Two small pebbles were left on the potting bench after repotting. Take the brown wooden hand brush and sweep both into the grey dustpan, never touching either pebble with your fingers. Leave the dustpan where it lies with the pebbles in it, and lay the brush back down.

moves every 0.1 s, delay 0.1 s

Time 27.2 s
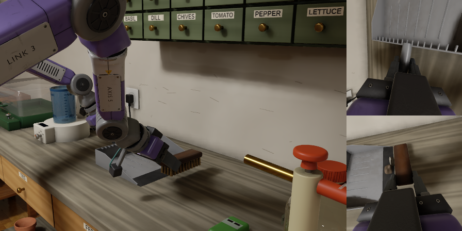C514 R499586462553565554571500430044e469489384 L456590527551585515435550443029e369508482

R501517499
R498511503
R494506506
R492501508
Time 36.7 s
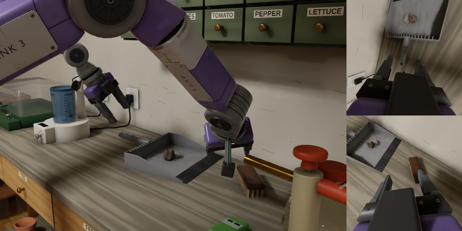C514 R533569446513564576598483497072e478486364 L458564517549584525450550429060e370481469

hold
hold
hold
hold
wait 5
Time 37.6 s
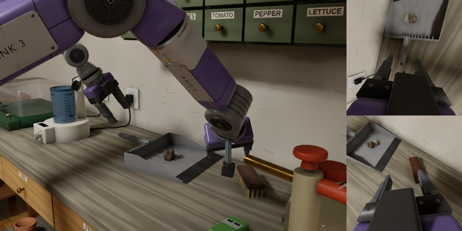C514 R533569446513564576598483497072e478486364 L458564517549584525450550429060e370481470

done
